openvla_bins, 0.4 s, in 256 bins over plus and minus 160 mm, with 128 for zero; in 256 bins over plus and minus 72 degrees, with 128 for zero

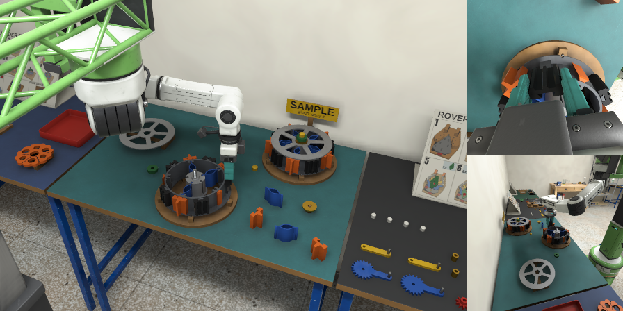R -12 48 1356, 0 80 60, -8 60 -80, 45. Base. Camera 984, 0 -80 -60

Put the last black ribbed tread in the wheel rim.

128 148 144 128 128 128 90 128 128 128
